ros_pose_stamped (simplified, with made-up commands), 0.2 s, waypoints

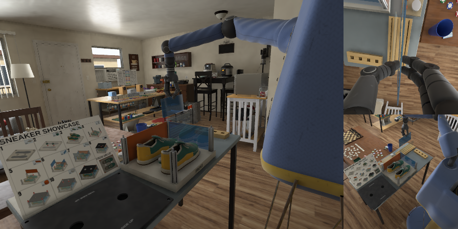R 950 -442 290, -2 0 -100, 99 11 -3, 0, tips 0 -11 176, 15 9 177, -15 9 178. Base. Camera 55 610 476, 64 -74 -23, -76 -65 -4
pose: {position: {x: 0.9501, y: -0.4418, z: 0.2900}, orientation: {x: -0.666, y: -0.746, z: 0.009, w: 0.009}}
gripper: {position: 0.0000}
thumb: {thumb_x: 0.0000, thumb_y: -0.0112, thumb_z: 0.1756}
index: {index_x: 0.0152, index_y: 0.0093, index_z: 0.1775}
middle: {middle_x: -0.0152, middle_y: 0.0090, middle_z: 0.1779}
base: {forward: 0.0000, left: 0.0000, turn_left: 0.000}

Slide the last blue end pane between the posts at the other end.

pose: {position: {x: 0.9360, y: -0.4160, z: 0.3841}, orientation: {x: -0.605, y: -0.796, z: 0.007, w: 0.008}}
thumb: {thumb_x: 0.0000, thumb_y: 0.0098, thumb_z: 0.1646}
index: {index_x: 0.0152, index_y: -0.0074, index_z: 0.1698}
middle: {middle_x: -0.0152, middle_y: -0.0080, middle_z: 0.1696}
base: {forward: 0.0001, left: 0.0000, turn_left: 0.000}
